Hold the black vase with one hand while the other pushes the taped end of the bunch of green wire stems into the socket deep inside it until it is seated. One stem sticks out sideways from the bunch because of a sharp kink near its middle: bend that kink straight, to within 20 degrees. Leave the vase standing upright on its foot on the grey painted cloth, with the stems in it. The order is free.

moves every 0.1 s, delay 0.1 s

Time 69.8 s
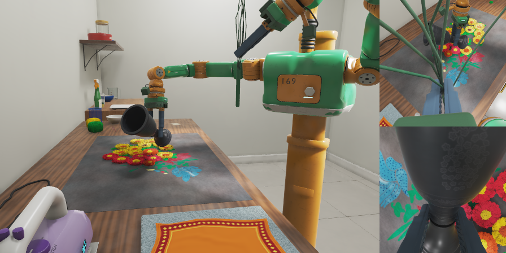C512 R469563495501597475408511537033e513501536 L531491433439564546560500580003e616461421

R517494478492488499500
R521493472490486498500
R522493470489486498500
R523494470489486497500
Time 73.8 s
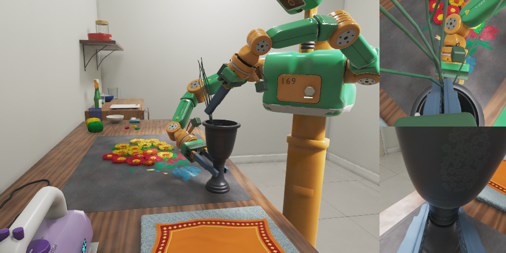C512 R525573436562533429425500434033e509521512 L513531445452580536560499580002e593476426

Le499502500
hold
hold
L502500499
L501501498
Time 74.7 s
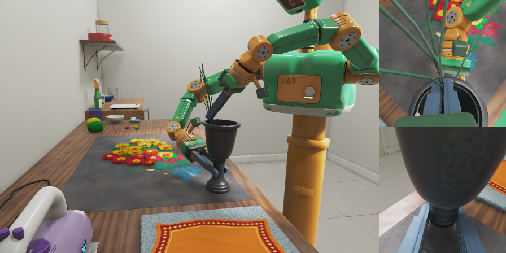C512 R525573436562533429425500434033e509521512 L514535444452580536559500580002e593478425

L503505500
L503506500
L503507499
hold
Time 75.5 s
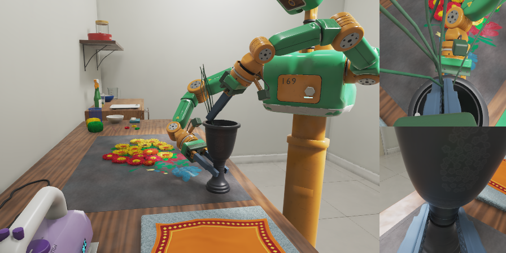C512 R525573436562533429425500434033e509522512 L514536444451579536559500581002e594478424

L502503500
L501500501
L499499502
L499499503
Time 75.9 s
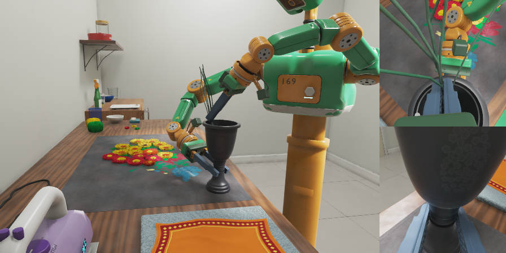C512 R525573435562533429425500434033e509522512 L514536444452580536559499581002e593478425

L499500504
L499500504
R502502500 L498501503e497507499
L498501502501500502500
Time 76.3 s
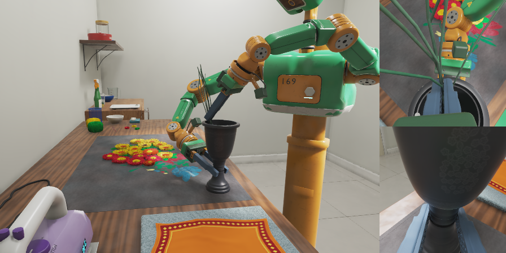C512 R525573436562533429425500434033e509521512 L513536445453581535559499581002e592478426

L504500498505500505500
L510499494508500509500
L514498491508500511500
L515498490508500510500
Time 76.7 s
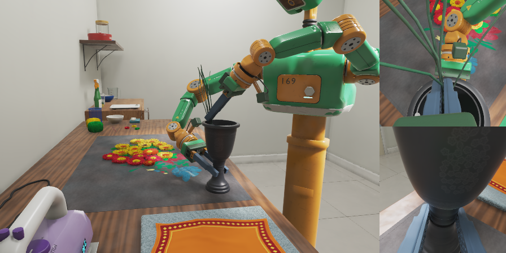C512 R525573436562533429425500434033e509521512 L514536444447575540559499581002e596480420

L514499490507500509500
L513500492506500508500
L509501495504500505500
hold
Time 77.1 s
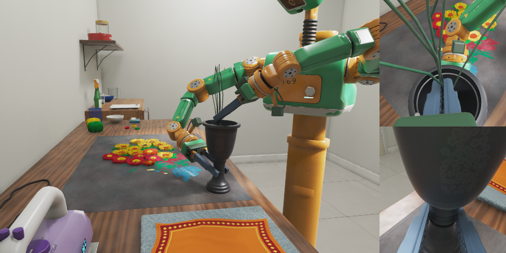C512 R525573435562534429425500434033e509521512 L520536440437561547559499581002e607484409

hold
L501500501499500498500
hold
hold
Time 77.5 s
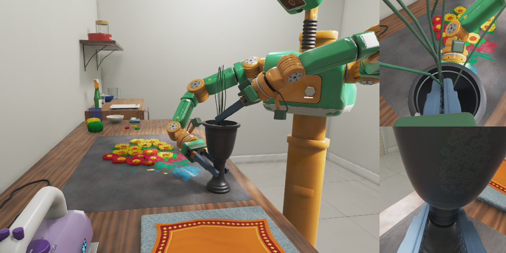C512 R525573435562533429425500434033e509521512 L520536440436560548559499581002e607485408

L503503500
L503506500
L502509500
L502511500
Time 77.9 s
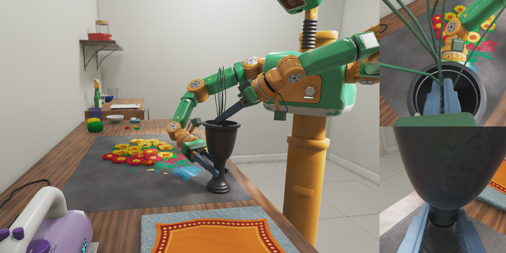C512 R525573435562534429425500434033e509521512 L520537440436560548559499581002e607486408

L502510500
L503509500
L502508500
L502506500
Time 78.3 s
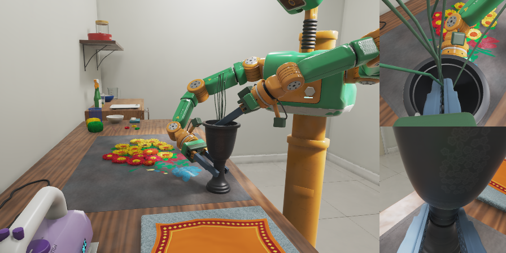C512 R525573435562533429425500434033e509521512 L520541440436560548559499581002e607488408

L502505500
L502504500
hold
L502504501
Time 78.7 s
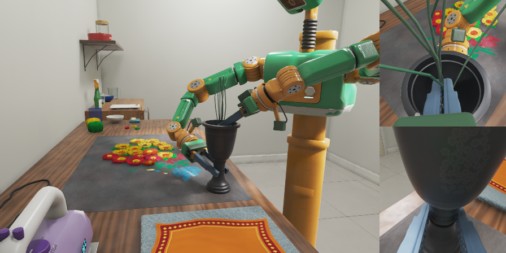C512 R525574435562533429425500434033e509521512 L520543439436560548559499581002e607490407

hold
hold
R501500501 L502501501
L502499501500501499518
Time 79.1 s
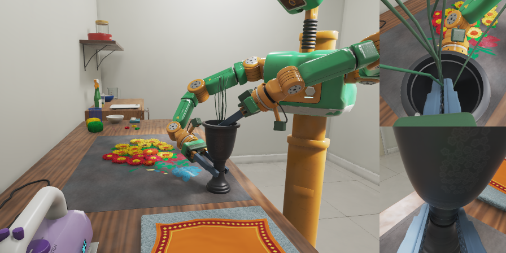C512 R525574435562533429425500434033e509521512 L521543439436560548559499581002e607490407

R501499501
hold
L502499500
L502498500
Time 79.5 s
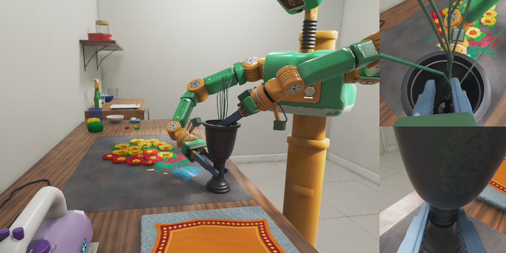C512 R525573436562534429425500434033e509521513 L521543440437561548560499580020e607489408

L506495497
L511491493500500500505
L516487489
R501500500500499500510 L520485487500500500506
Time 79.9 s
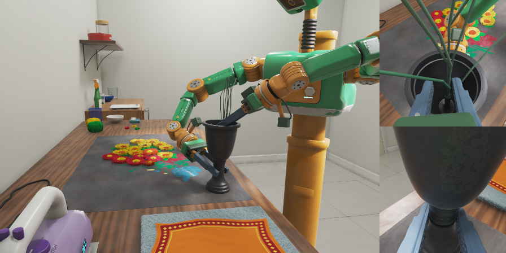C512 R525573436562534429425500434033e509521513 L523540437437561548560499580025e609488407

R501500501500499500507 L525485483
R501500501500500501515 L529486479500500500510
L532488476
R501500500500500500517 L534488475500500500509
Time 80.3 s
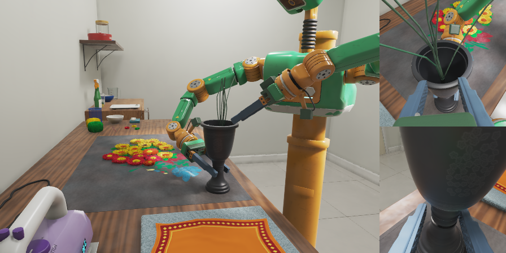C512 R525573436563534430425499433054e509521512 L534533429436561548559499581041e620484404

R501500500 L535489475
R500499501 L534490476500501500506
R495496508 L529491479
R488492516 L522493484
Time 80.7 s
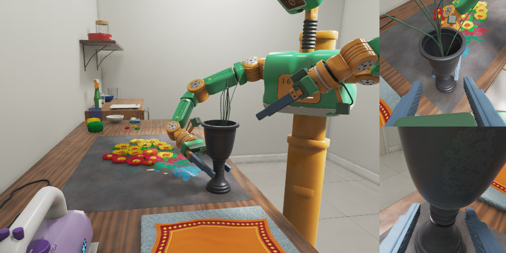C512 R525573436563534430426500433061e509521512 L548529419436560548559499580056e634484402

R481488524 L513496492
R476486529500501500503 L505499498
R474485531
R476485530
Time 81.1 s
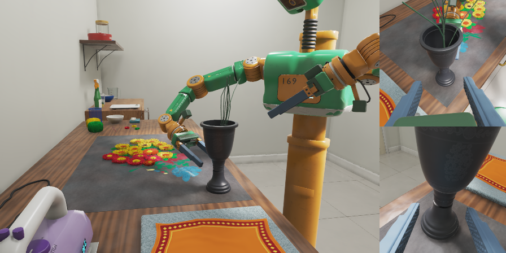C512 R517569445562534429425499434063e509518517 L553527416436560548560499580056e639484402

R480487526
R485490519 L502500500
R493494510
R499497504
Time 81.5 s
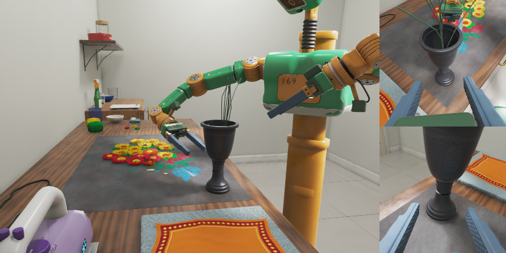C512 R507564456562534429425499434064e509516519 L552527416436560548560499580056e639484402

hold
hold
hold
hold
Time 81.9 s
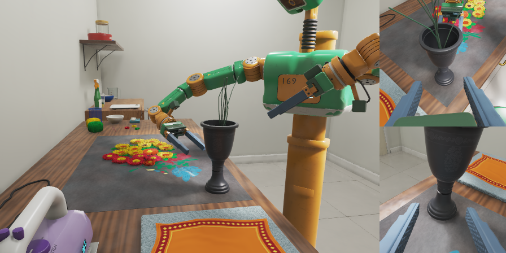C512 R507563457562534429425499434064e509516519 L552527416436560548560499580056e639484402

hold
hold
hold
hold
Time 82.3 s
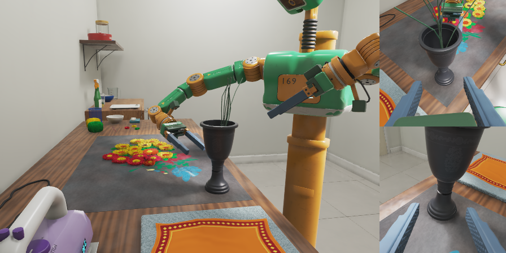C512 R507563457562534429425499434064e509516519 L552527416436560548560499580056e639484402

hold
hold
hold
hold
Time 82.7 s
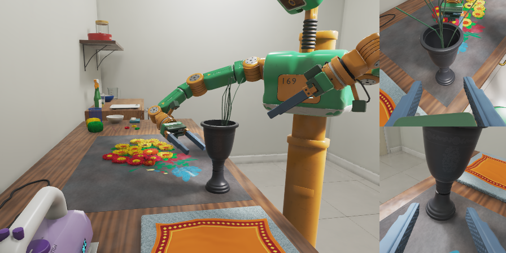C512 R507563457562534429425499434064e509516519 L552527416436560548560499580056e639484402

hold
hold
hold
hold
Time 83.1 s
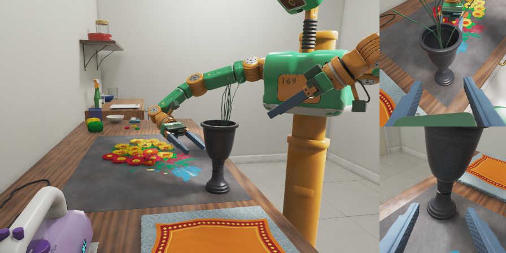C512 R507563457562534429425499434064e509516519 L552527416436560548560499580056e639484402

hold
hold
hold
hold
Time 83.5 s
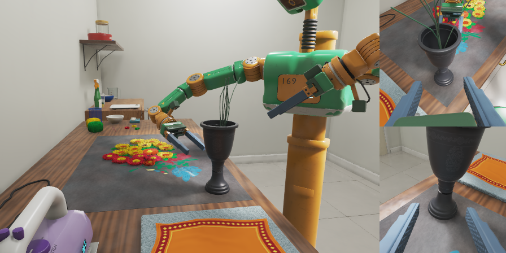C512 R507563457562534429425499434064e509516519 L552527416436560548560499580056e639484402

hold
hold
hold
hold
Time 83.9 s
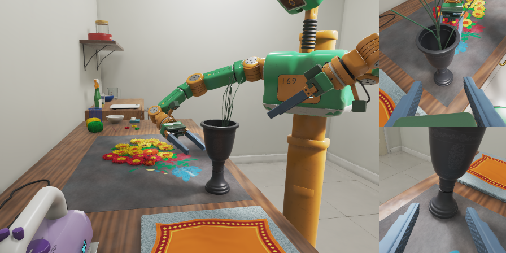C512 R507563457562534429425499434064e509516519 L552527416436560548560499580056e639484402

hold
hold
hold
hold
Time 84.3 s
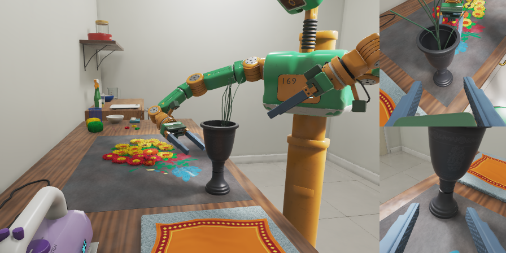C512 R507563457562534429425499434064e509516519 L552527416436560548560499580056e639484402

hold
hold
hold
hold
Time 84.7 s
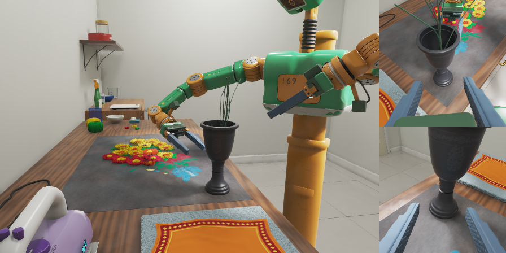C512 R507563457562534429425499434064e509516519 L552527416436560548560499580056e639484402

hold
hold
hold
hold
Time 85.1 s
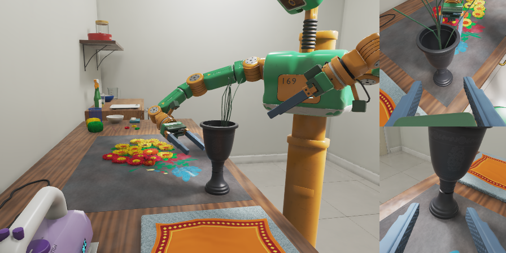C512 R507563457562534429425499434064e509516519 L552527416436560548560499580056e639484402

hold
hold
hold
hold
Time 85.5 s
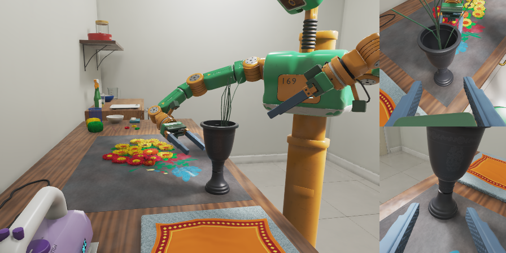C512 R507563457562534429425499434064e509516519 L552527416436560548560499580056e639484402

hold
hold
hold
hold
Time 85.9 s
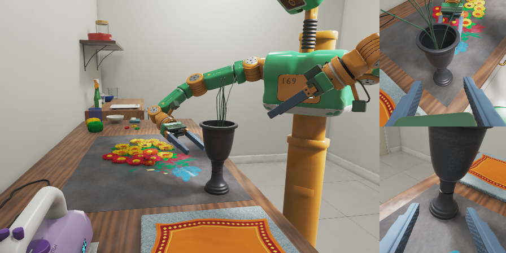C512 R507563457562534429425499434064e509516519 L552527416436560548560499580056e639484402

hold
hold
hold
hold
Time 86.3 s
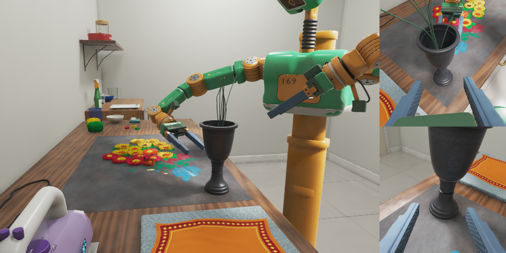C512 R507563457562534429425499434064e509516519 L552527416436560548560499580056e639484402

done
